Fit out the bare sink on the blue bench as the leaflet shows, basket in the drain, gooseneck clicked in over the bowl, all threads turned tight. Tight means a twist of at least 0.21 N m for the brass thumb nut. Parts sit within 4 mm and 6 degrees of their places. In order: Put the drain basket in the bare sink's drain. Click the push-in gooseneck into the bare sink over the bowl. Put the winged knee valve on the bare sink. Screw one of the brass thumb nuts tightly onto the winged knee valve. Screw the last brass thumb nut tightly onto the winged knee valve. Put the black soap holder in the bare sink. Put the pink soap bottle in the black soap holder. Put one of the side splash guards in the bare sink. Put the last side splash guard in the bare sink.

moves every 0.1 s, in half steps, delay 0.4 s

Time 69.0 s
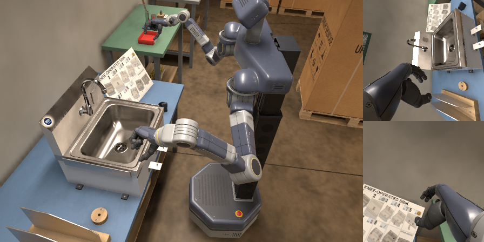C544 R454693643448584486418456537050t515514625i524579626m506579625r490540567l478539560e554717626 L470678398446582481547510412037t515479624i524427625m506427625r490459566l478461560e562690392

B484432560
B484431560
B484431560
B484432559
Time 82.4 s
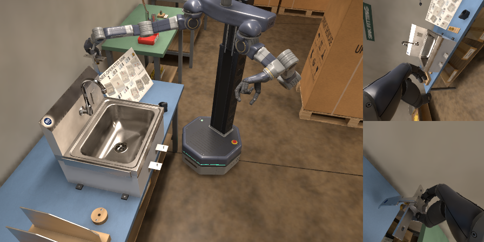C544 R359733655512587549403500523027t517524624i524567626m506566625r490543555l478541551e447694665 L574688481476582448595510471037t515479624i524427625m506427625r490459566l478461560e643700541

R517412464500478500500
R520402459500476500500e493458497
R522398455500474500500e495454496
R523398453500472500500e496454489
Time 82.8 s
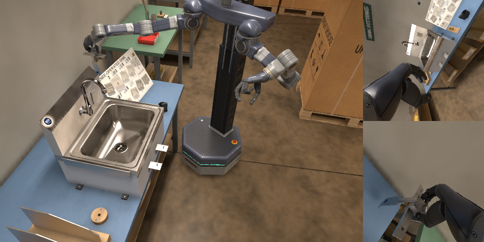C544 R360725652508587549401500516027t517524624i524567626m506566625r490543555l478541551e446693667 L574688481476582448595510471037t515479624i524427625m506427625r490459566l478461560e643700541

R526400451500468500500e498456490
R530400448500466500500
R535404450500466500500
R539408448499464502500
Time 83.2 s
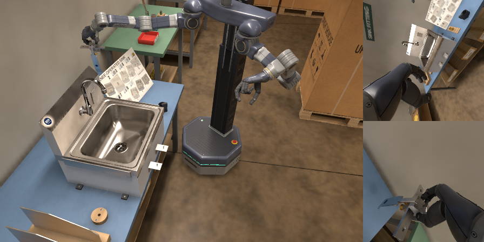C544 R363706643498586550400500498027t516524624i524567626m506567625r490543555l478541551e445686668 L574688480476582448595510471037t515479624i524427625m506427625r490459566l478461560e643700541

R542416449499464502500
R547424449500464500500
R550436451500462500500
R554446453500462500500e503480495
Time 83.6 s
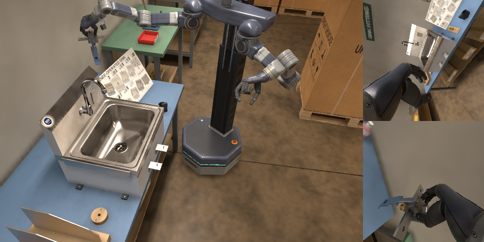C544 R368685631486586549404500472027t516524624i524567626m506567625r490543555l478541551e445677666 L574689480476582448595510471037t515479624i524427625m506427625r490459566l478461560e643700541

R559456456500464500500e503484499
R563464457498464499500
R569476458498462499500
R575484456499462502500
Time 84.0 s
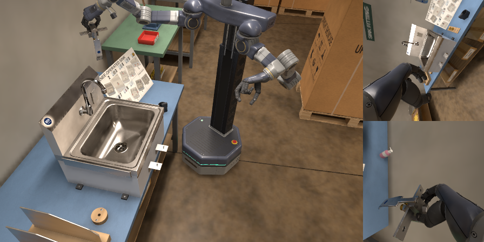C544 R377669619472586543416499446027t516524624i524567626m506567625r490543555l478541551e445672664 L574689480476582448595510471037t515479624i524427625m506427625r490459566l478461560e643700541

R579496456500464500500
R584504456498464499500
R589512459498464499500
R594522461500464500500e499532493
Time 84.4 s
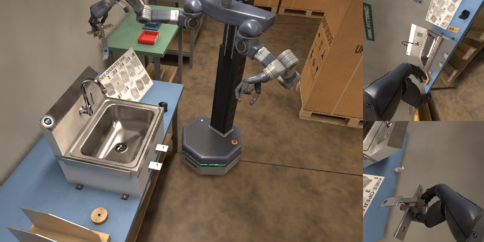C544 R390663608460586532435499424027t516524624i524567626m506567625r490543555l478541551e446671664 L574689480476582448595510471037t515479624i524427625m506427625r490459566l478461560e643700541

R596530462500466500500e501536494
R595536464499468497500e503540486
R594540466499470497500e504542482
R594542468500472500500e505542480
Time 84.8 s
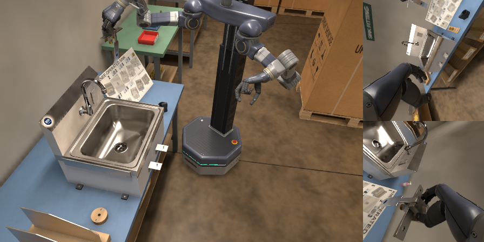C544 R408664598452585519459498409027t516524624i524567626m506567625r490543555l478541551e445677663 L574689480476582448595510471037t515479624i524427625m506427625r490459566l478461560e643700541

R593546469500472500500e507542481
R592548471499474497500e509540482
R588548474499476497500
R587550476500476500500
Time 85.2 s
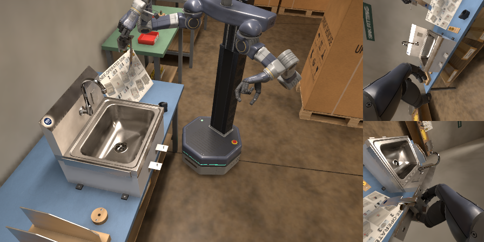C544 R429673588448585506484498401027t516524624i524567626m506567625r490543555l478541551e446686660 L574689480476582448595510471037t515479624i524427625m506427625r490459566l478461560e643700541

R589550477500478500500
R589552477500478500500
R589554477500478500500
R587554478498480499500
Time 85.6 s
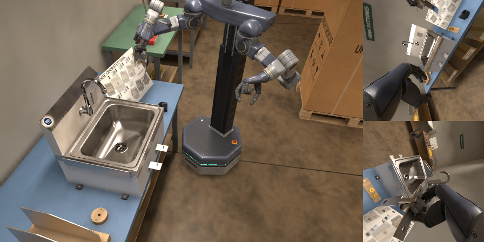C544 R449685581448585496504498400027t516524624i524567626m506567625r490543555l478541551e448695656 L574689480476582448595510471037t515479624i524427625m506427625r490459566l478461560e643700541

R586554479499480497500e519534480
R586556479501480498500e519530478
R586556479500482500500e523532476
R587556482498484499500e525532476
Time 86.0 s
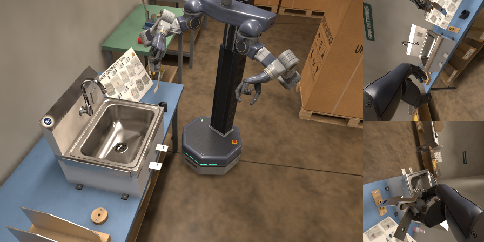C544 R468698574449585487522498402027t516524624i524567626m506567625r490543555l478541551e452704651 L574689480476582448595510471037t515479624i524427625m506427625r490459566l478461560e643700541

R587558482498484499500
R584558483500482500500t501539484i496478492m499484494
R579554483500484500500
R574550485498486499500
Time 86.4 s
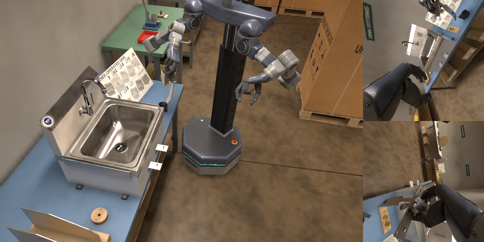C544 R487712568452585479536498407027t515524624i524567626m506567625r490543555l478541551e456712646 L574689480476582448595510471037t515479624i524427625m506427625r490459566l478461560e643700541

R566542488498486499500
R554534490500488500500m500482493
R540524495500492500500
R528516498498494499500
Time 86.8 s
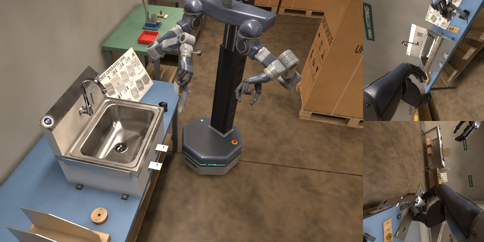C544 R506726562455585473547498412027t514524624i523567626m506567626r490543555l478541551e463719641 L574689480476582448595510471037t515479624i524427625m506427625r490459566l478461560e643700541

R515504501
hold
hold
hold
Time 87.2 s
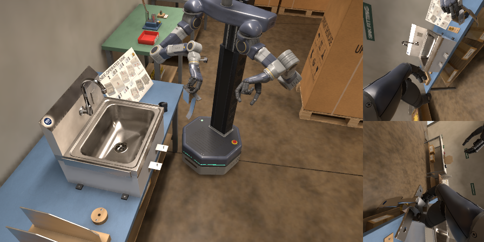C544 R518735559457585470554497416027t514525624i523567626m506567626r490543555l478541551e468723637 L574689480476582448595510471037t515479624i524427625m506427625r490459566l478461560e643700541

hold
hold
R497496505t504538484
hold
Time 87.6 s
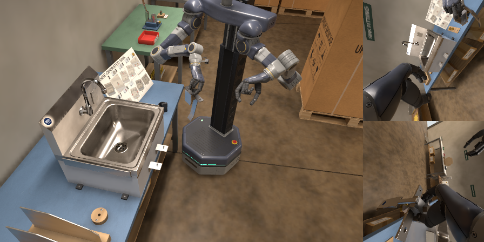C544 R520736558458585468556497417027t514525624i523567626m507567626r490543555l478541551e469724637 L574689480476582448595510471037t515479624i524427625m506427625r490459566l478461560e643700541

R499494506
hold
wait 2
B501502498
B502508494
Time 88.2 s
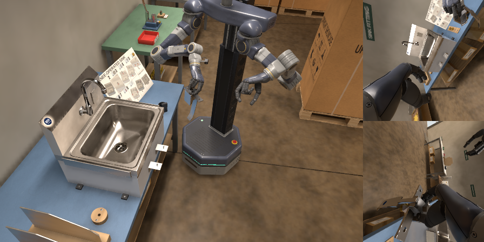C544 R519736559458585468556497417027t515524624i523567626m507567626r490543555l478541551e469724638 L574689480476582448595510471037t515479624i524427625m506427625r490459566l478461560e643700541

B503515488
B505521482
B507527477
B509534472
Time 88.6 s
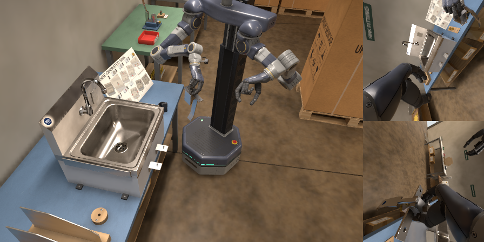C544 R519736559458585468556497417027t515524624i523567626m507567626r490543555l478541551e469724638 L574689480476582448595510471037t515479624i524427625m506427625r490459566l478461560e643700540

B511539467
B512544463
B514548459
B515552455
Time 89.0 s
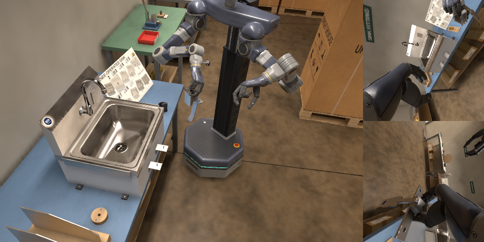C544 R519736554456585471551497414027t515524624i523567626m507567626r490543555l478541551e473724635 L570689472473582449594510466037t515479624i524427625m506427625r490459566l478461560e642700529

B516555453
L501498503 B517558451
B517560449
B517561448
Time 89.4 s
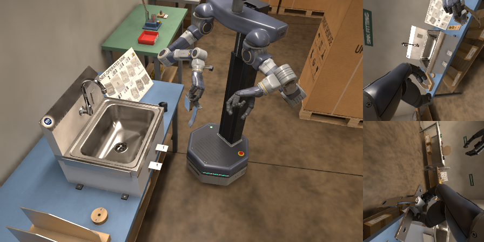C544 R519736542453585476541497409027t515524624i523567626m507567626r490543555l478541551e482724629 L560689456467582453589510456037t515479624i524427625m506427625r490459566l478461560e638700504

B518561447
B518561447
B518560449
B517559451
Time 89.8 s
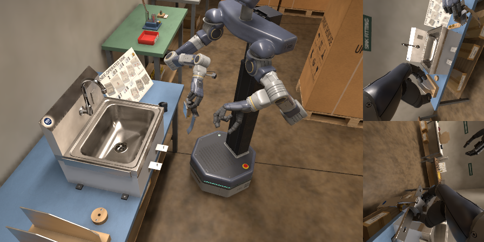C544 R516736528450585483527497404027t515524624i523567626m507567626r490543555l478541551e493724619 L543689436460582458581510443037t515479624i524427625m506427625r490459566l478461560e627700471

B516556452
B515552455
B514548459
B512545462
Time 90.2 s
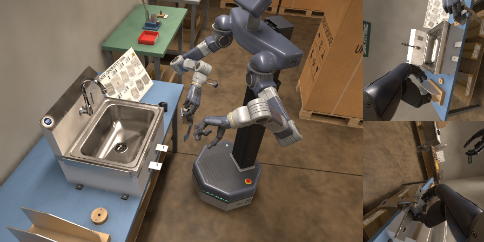C544 R510736513448585492510497401027t515524624i523567626m507567626r490543555l478541551e502724606 L522689417454582465571510430037t515479624i524427625m506427625r490459566l478461560e611700439

B511540466
B509534471
B507528477
R505494504500500500500 B505522482
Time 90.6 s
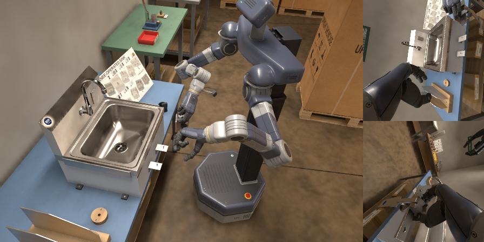C544 R504736501447585499496497400027t515524624i523567626m507567626r490543555l478541551e509725595 L502689405450582472560510421037t515479624i524427625m506427625r490459566l478461560e593700413

B504515487
B502508492
hold
hold
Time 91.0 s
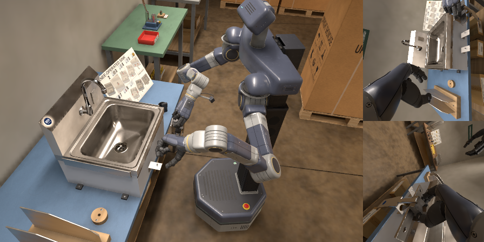C544 R498736493448585504487497401027t515524624i523567626m507567626r490543555l478541551e512725586 L488689398447582477553510416037t515479624i524427625m506427625r490459566l478461560e579700398

hold
hold
Rt504538484i498479492m499482492
hold
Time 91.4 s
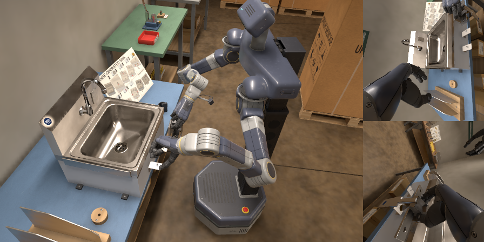C544 R497736491448585506484497401027t515524624i523567626m507567626r490543555l478541551e513724584 L483689396447582478550510414037t515479624i524427625m506427625r490459566l478461560e575700394

hold
hold
hold
hold
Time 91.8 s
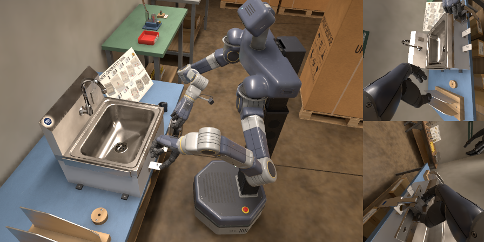C544 R497736492448585506484497401027t515524624i523567626m507567626r490543555l478541551e513724584 L484689396447582478550510414037t515479624i524427625m506427625r490459566l478461560e575700394

R500504487
R497514470
R495524455
R493532446
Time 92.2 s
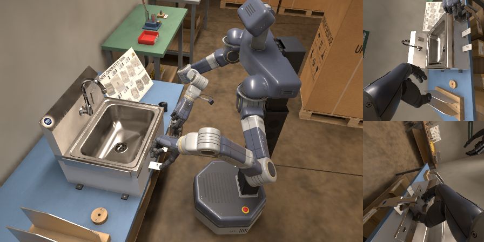C544 R497736492448585506484497401027t515524624i523567626m507567626r490543555l478541551e513724584 L484689397447582478550510414037t515479624i524427625m506427625r490459566l478461560e575700394

R490544437
R489556435
R488564447e507510468
R484566468e510512485
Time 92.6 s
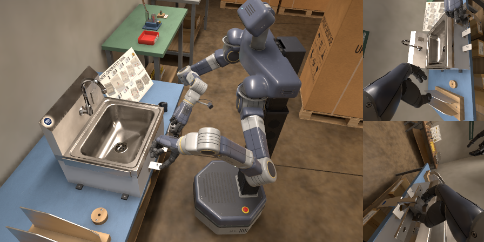C544 R495740485448585506484497401027t515524624i523567626m507567626r490543555l478541551e513725579 L484689397447582478550510414037t515479624i524427625m506427625r490459566l478461560e575700394

R474554490e508510502
R464536505e504504511
R463518511
R468506511
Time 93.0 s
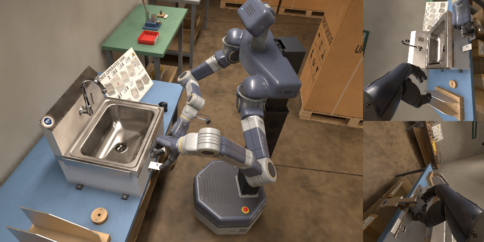C544 R492754471448585506484498401027t516524624i524567626m507567626r490543555l478541551e514727570 L484689396447582478550510414037t515479624i524427625m506427625r490459566l478461560e575700394

R469498509
R469496509
R471498508
R478498509
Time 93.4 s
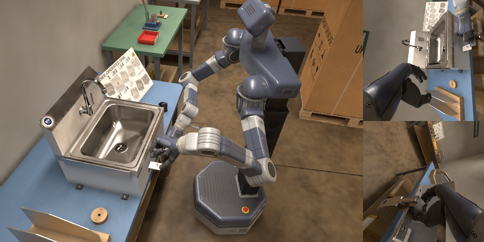C544 R485764471448585506484497401027t516524624i524567626m507567626r490543555l478541551e515728571 L484689397447582478550510414037t515479624i524427625m506427625r490459566l478461560e575700394

R488494505
hold
hold
hold
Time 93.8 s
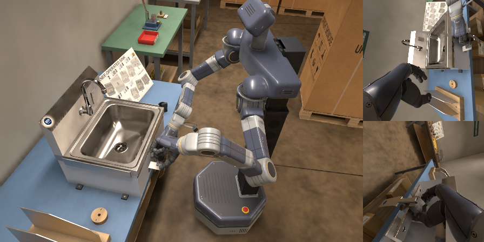C544 R477765472448585506484497401027t516524624i524567626m507567626r490543555l478541551e514727573 L484689396447582478550510414037t515479624i524427625m506427625r490459566l478461560e575700394

R504494502500502500500
R504496502500504500500
R504496500500506500500
R504494500499506502500
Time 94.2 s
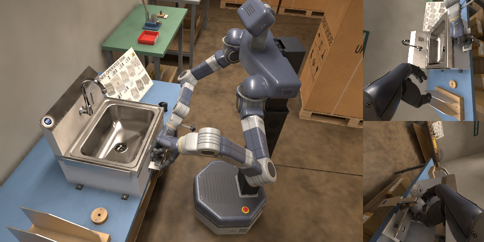C544 R475765473448585506484497401027t516524624i524567626m507567626r490543555l478541551e514727573 L484689396447582478550510414037t515479624i524427625m506427625r490459566l478461560e575700394

R504494500499504502500
hold
hold
R503498504500502500500
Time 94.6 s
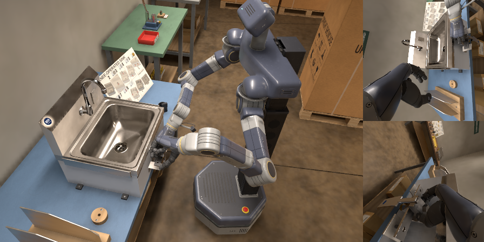C544 R475765473448585507482497402027t516524624i524567626m507567626r490543555l478541551e514727572 L484689397447582478550510414037t515479624i524427625m506427625r490459566l478461560e575700394

R500500504
R501500503500502500500
R504500502
R504502502
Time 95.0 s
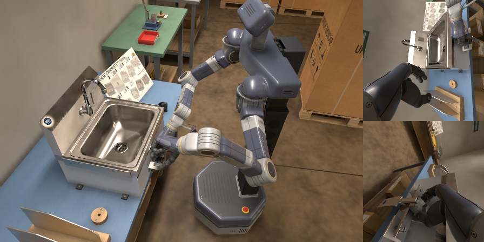C544 R475765472448585508480497402027t516524624i524567626m507567626r490543555l478541551e514728572 L484689396447582478550510414037t515479624i524427625m506427625r490459566l478461560e575700394

R504502502
hold
hold
R504494502500500500500
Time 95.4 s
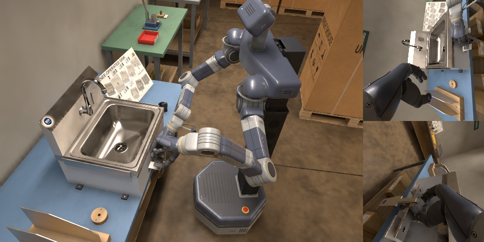C544 R475767473448585509478497402027t516524624i524567626m507567626r490543555l478541551e515728571 L484689396447582478550510414037t515479624i524427625m506427625r490459566l478461560e575700394

Ri498480493m498481492
hold
R504496502
R504502502
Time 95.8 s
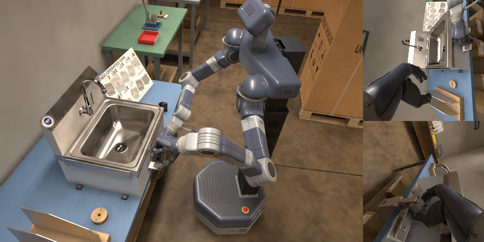C544 R475768473448585509478497402027t516524624i524567626m507567626r490543555l478541551e515729571 L484689396447582478550510414037t515479624i524427625m506427625r490459566l478461560e575700394

R504504502
R504504502
R504504502
R503504504
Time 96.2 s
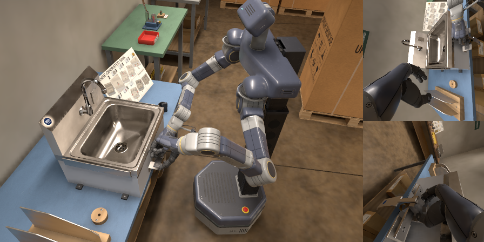C544 R475768473448585509478497402027t516524624i525567626m505567626r490543555l478541551e515729571 L484689396447582478550510414037t515479624i524427625m506427625r490459566l478461560e575700394

hold
hold
R502500501t501521494i498490497m500491496
Rt501500500i500499500m500499500
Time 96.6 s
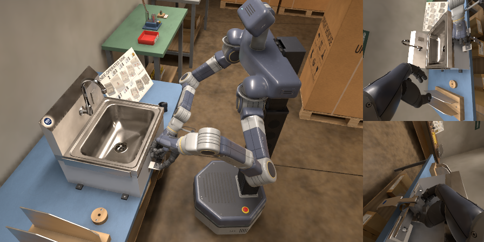C544 R475771473448585509478497402027t516524624i525567626m505567626r490543555l478541551e516730571 L484689396447582478550510414037t515479624i524427625m506427625r490459566l478461560e575700394

Rt500499500i500502500m500502500
Rt500498500i500503500m500503500
Rt500498500i500504500m500504500
R505496503t500494499i500507500m500507500r500499502l500499502
R513482502t500492500i500508500m500508500r500496503l500499504e492490498
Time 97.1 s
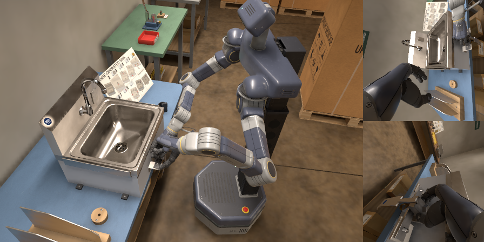C544 R475771472448585509479497402030t516522625i524567626m505567626r490543555l478541551e516730571 L484689397447582478550510414037t515479624i524427625m506427625r490459566l478461560e575700394

R521468499t500495500m501506500r500499505l500499503
R528456498t499499500r500499503l501499505
R535446497r500500507l501499504
R533448496t500502500i499500500r500499505l501499504
